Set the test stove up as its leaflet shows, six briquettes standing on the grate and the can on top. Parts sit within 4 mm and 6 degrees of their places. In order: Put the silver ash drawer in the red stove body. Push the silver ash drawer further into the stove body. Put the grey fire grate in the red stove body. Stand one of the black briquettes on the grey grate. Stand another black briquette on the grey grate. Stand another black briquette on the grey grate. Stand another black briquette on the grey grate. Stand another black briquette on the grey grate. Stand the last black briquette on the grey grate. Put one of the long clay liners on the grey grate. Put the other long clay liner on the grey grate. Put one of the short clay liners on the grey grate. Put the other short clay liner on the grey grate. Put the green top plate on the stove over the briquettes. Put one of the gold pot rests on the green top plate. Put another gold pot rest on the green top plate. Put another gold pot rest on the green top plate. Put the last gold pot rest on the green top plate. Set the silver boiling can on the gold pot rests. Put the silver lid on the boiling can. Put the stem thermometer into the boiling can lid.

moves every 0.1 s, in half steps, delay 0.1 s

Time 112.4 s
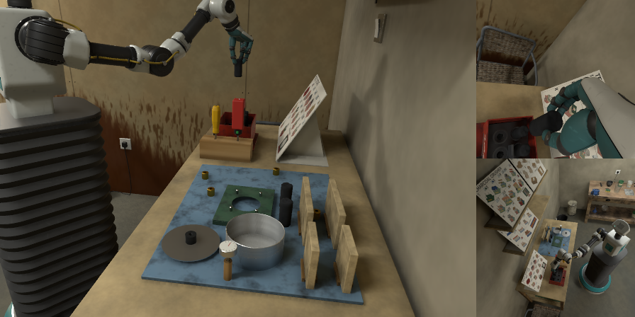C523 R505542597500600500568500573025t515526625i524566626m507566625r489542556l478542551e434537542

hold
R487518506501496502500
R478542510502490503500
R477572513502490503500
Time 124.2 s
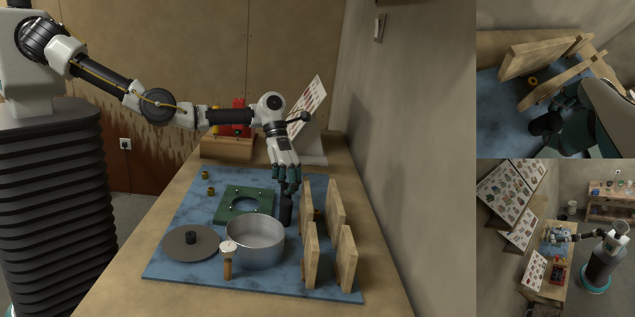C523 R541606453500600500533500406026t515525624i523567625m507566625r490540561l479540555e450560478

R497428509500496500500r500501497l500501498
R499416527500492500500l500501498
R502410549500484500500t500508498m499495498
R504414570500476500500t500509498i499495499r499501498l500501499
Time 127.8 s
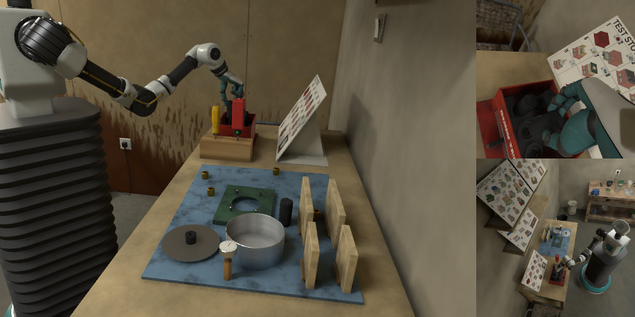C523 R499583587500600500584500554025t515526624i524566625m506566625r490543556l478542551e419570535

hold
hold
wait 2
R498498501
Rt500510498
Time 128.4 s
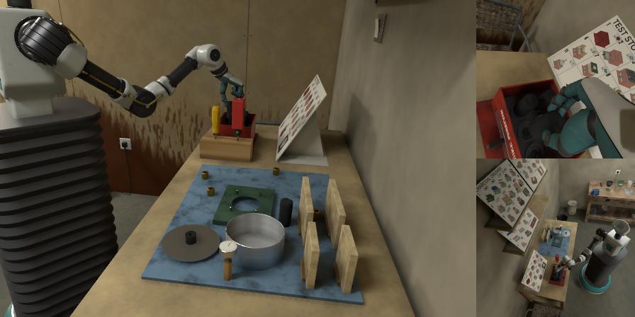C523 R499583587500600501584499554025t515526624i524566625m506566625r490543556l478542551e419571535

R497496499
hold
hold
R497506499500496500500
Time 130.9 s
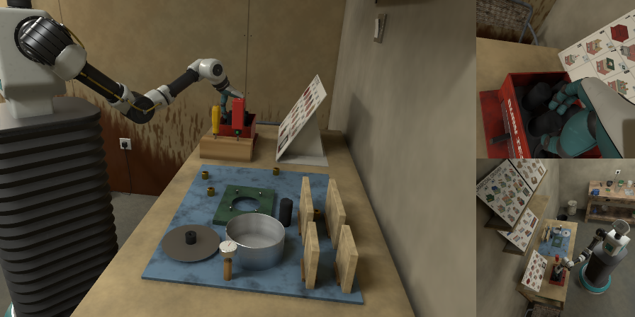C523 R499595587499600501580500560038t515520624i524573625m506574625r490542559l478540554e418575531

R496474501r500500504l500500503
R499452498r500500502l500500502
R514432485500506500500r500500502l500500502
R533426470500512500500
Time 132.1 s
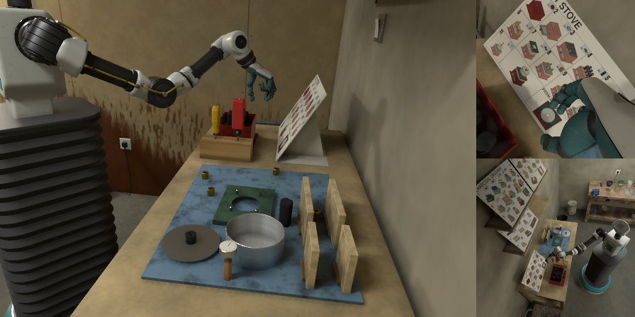C523 R528570560499600501596500527039t515520624i524574625m506574625r490540566l478539559e440559523

R564478413499534498500
R560482410499534498500
R555486407499534498500
R551488402499536498500
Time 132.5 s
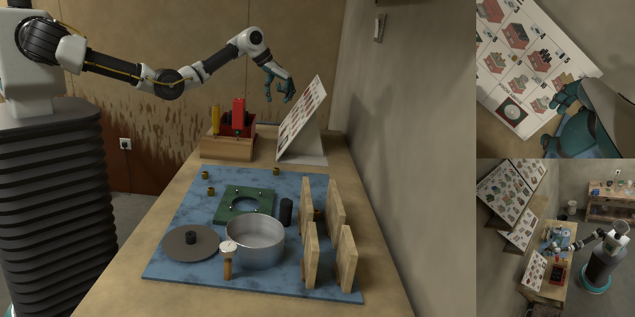C523 R542566541499600501600501502039t515520624i524574625m506574625r490540566l478539559e448551516

R543492400499536498500
R536496397499536498500
R527500394499536498500
R520500392500536500500
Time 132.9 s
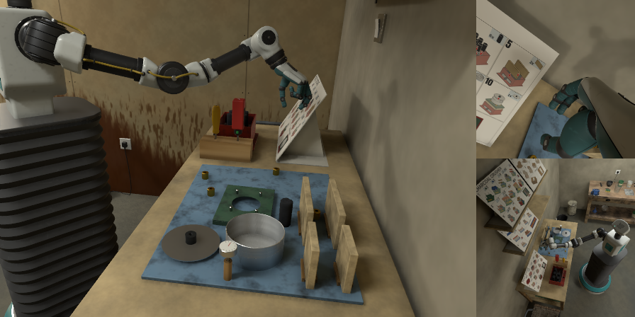C523 R552566519500600501597500476039t515520624i524574625m506574625r490540566l478539559e453544508

R510504391500536500500
R502508390499536498500
R495512390497534499500
R487514390498534501500
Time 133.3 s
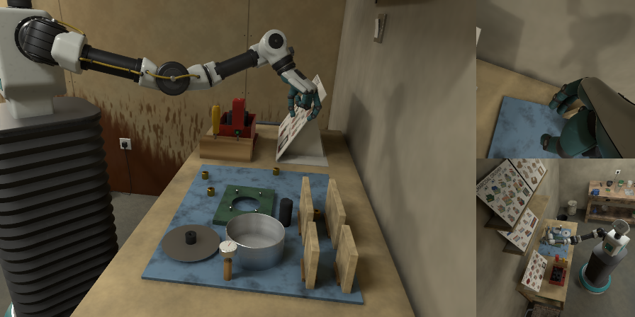C523 R555568495500600501587500451039t515520624i524574625m506574625r490540566l478539559e456544499

R480518390500532500500
R475520393499532498500
R472522396498532501500
R470526397498530501500
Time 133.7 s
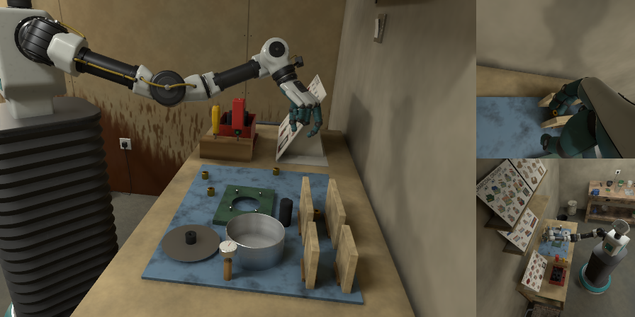C523 R552573472501600500573500431039t515520624i524574625m506574625r490540566l478539559e456549486

R466530397500530500500
R464534401500530500500
R464540401500528500500
R464546406500526500500
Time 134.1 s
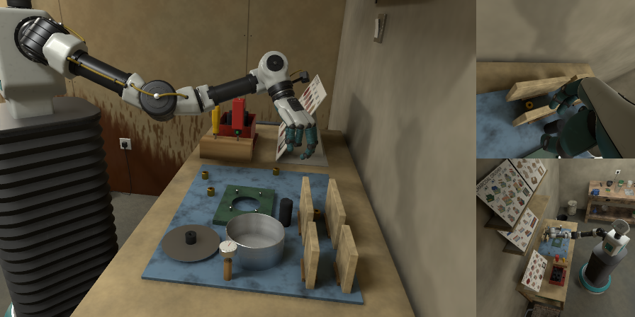C523 R545580451500600500556500417039t515520624i524574625m506574625r490540566l478539559e453554472

R465550417500524500500
R470552431498520501500
R478546454498514501500
R485538474500508500500
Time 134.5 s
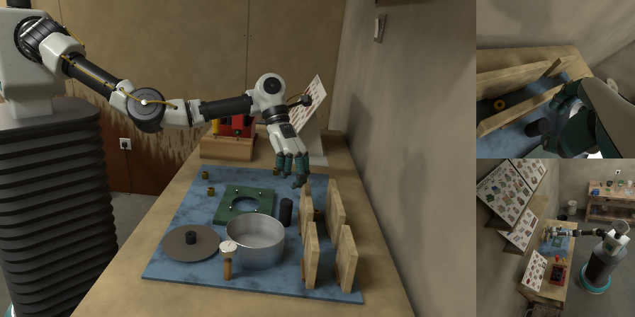C523 R539592434500600500542500409039t515520624i524574625m506574625r490540566l478539559e448557459

R491522487499504498500
hold
hold
hold
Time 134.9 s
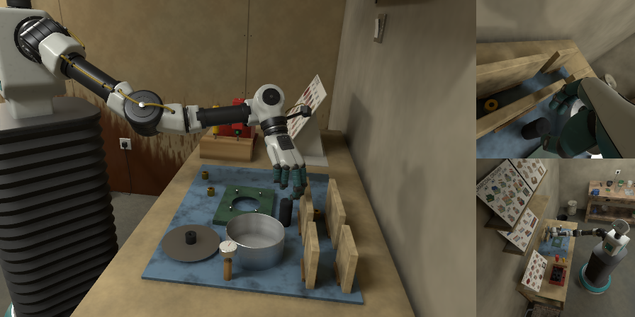C523 R539597431500600500539500408039t515520624i524574625m506574625r490540566l478539559e447558458

hold
hold
R495494503
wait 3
R494510502t500498500i500502500m501503500
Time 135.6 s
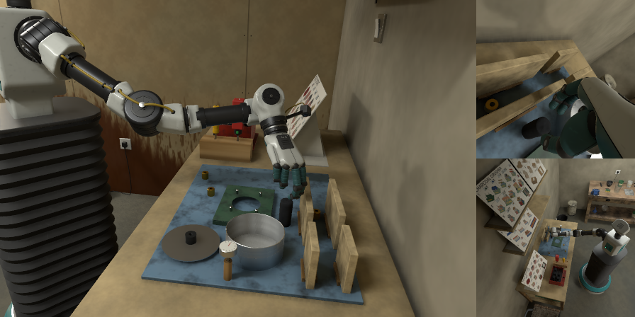C523 R538596432500600500539500408039t515520624i524574625m506574625r490540566l478539559e447558458

R494524502501500502500
R494532502t500498500i500502500
R496530501
R496526501
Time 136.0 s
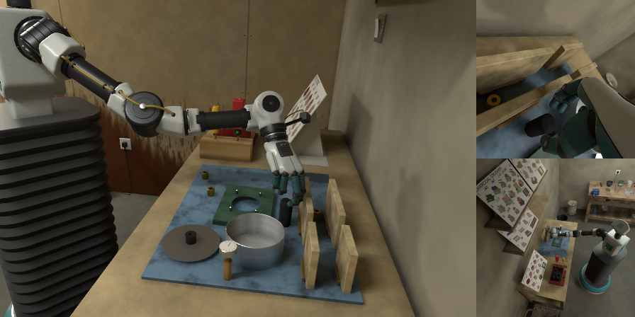C523 R538602432499600500539500408043t515518624i524576625m507577625r490540566l478539559e447559459

R496516501
R496506501
hold
hold
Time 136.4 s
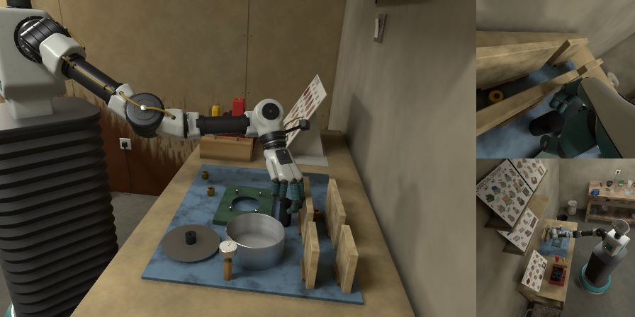C523 R538606432499600500539500408043t515518624i524576625m507577625r490540566l478539559e446561460

hold
Rt500506500i500495500m500495500
hold
Ri500495500
Rt500504500i500495500m500495500
Rt500504500i500495500m500495500
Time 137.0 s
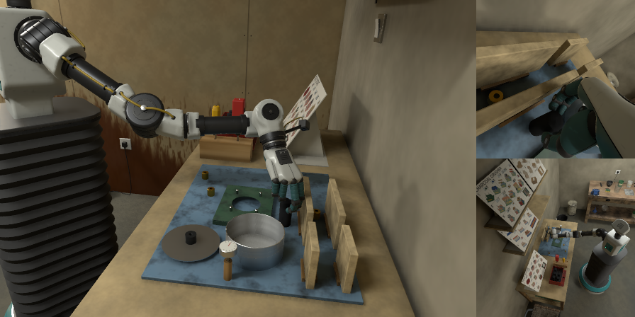C523 R538606432499600500539500408034t515523624i524571625m507572625r490540566l478539559e446561460

Rt500504500i500495500
Rt500504500i500495500m500495500
Rt500502500i500499500m500499500
Rt500507498i499497499m499498499r500500499l500500499
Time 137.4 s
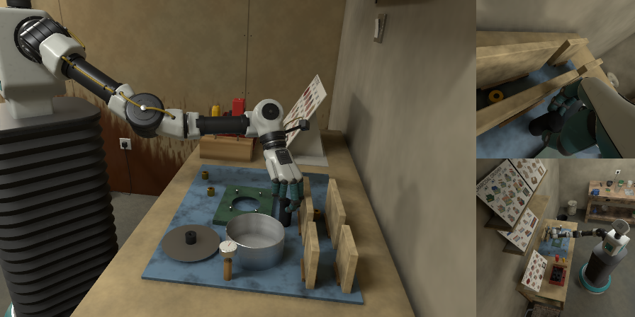C523 R538606432499600500539500408027t515525625i524567626m507568625r490540566l478539559e446561460

Rt501512497i499496498m499496498r500500497l501500497
Ri499495498
Rt501512497i499493498m500494498r500500497
R496486501r500500497l501500498
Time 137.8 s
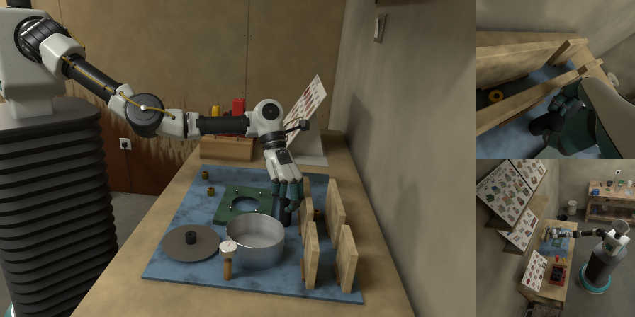C523 R538606432499600500539500408025t515527624i524567625m506568625r490540563l479539557e446561460

R496468501l500500498
R495446503r500500497l500500498
R495428506r500500497l500500498
R495412513
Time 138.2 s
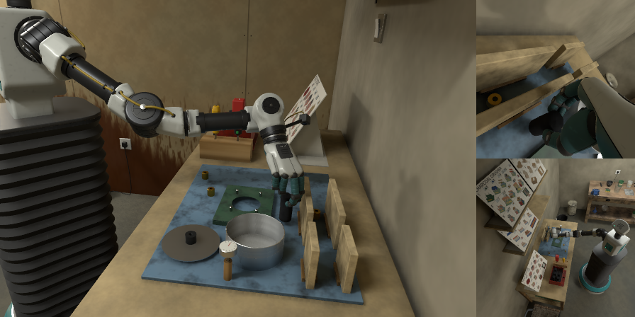C523 R538601432500600500539500408025t515527624i524566625m506567625r490540560l479539555e446560459

R495398521500502500500r500501498l500501498
R494392526
R494392531500502500500
R495394535500502500500r499501499l500501499
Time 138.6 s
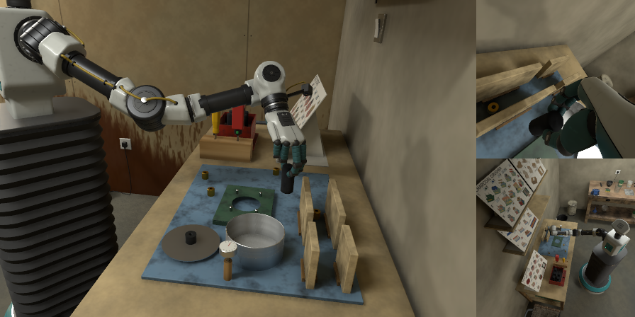C523 R538581436500600500539500408025t515527624i524566625m506567625r490541558l479540552e449554459

R494396541500504500500
R493400546
R492404552500504500500r500501499l500501499
R492412552
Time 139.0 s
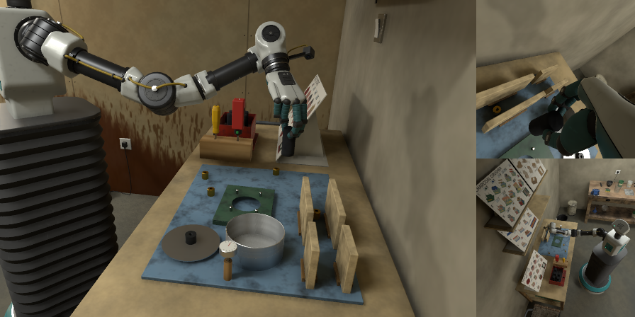C523 R537560444500600500537500407025t515527624i524566625m506567625r490541557l478541551e455547468

R492424549500504500500
R494442541
R495460532
R495476521
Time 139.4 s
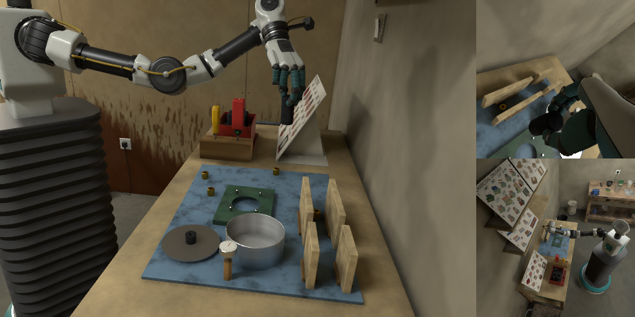C523 R537544454500600500534500406025t515527624i524566625m506567625r490542556l478542551e459538480

R495488511
hold
hold
hold
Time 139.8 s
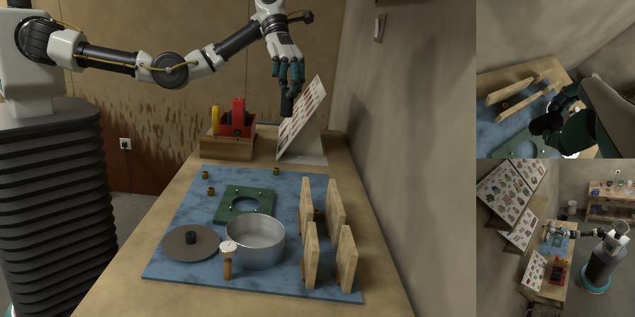C523 R537542457500600500534500406025t515527624i524566625m506567625r490542556l478542551e459536483

hold
R494496499500502500500 B500504504
B498514516
R493492505500500500500 B495527533
B493540549
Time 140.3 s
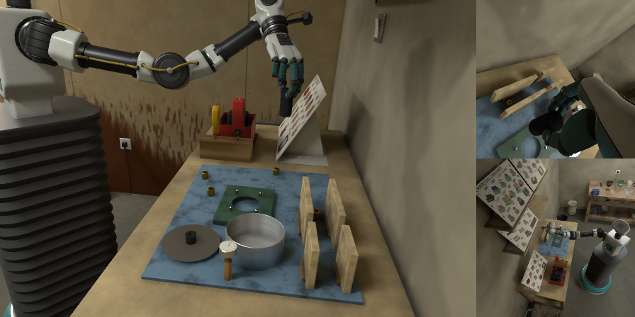C523 R536543465499600501537501407025t515527624i524566625m506568625r490542556l478542551e458536487

B492550559
B490556565
B490556566
B491551561
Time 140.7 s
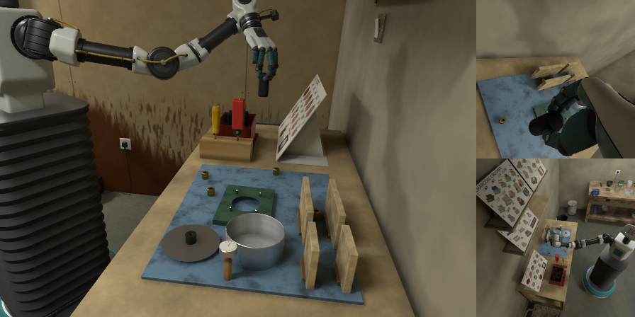C523 R523541516500600500553500415025t515527624i524566625m506567625r490542556l478542551e445536520

B492544553
B494532539
B496518523
hold
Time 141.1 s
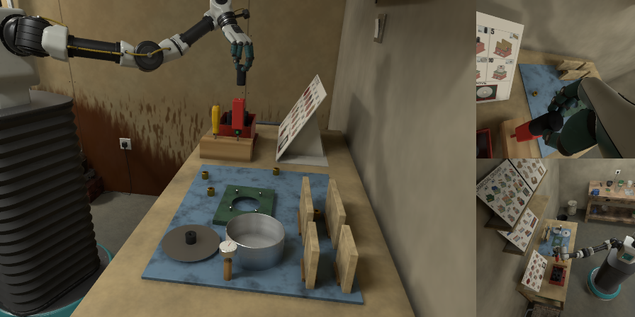C523 R507541551500600500565500424025t515527624i524566625m506567625r490542556l478542551e428535546

hold
hold
hold
hold
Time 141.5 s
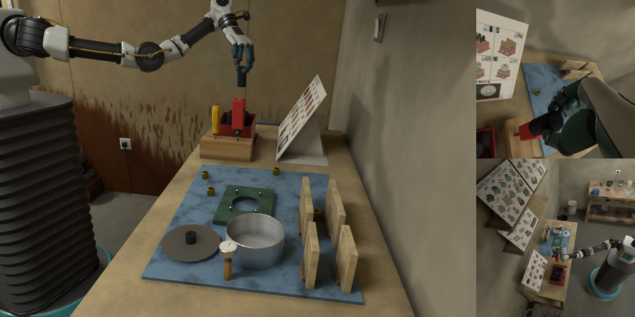C523 R509542551499600500565501424025t515527624i524566625m506567625r490542556l478542551e426535549

hold
hold
hold
hold
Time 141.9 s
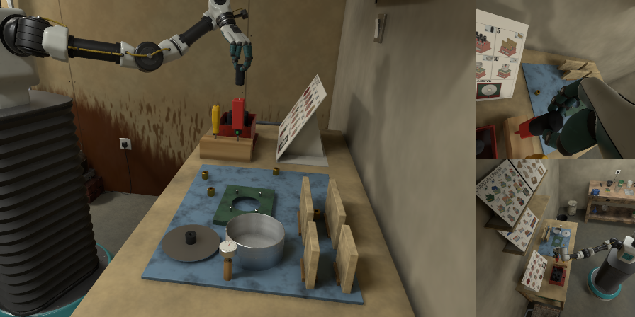C523 R507541552500600500565500424025t515527624i524566625m506567625r490542556l478542551e426535549

hold
R486502519500502500500
R475512541500504500500
R470536559500506500500
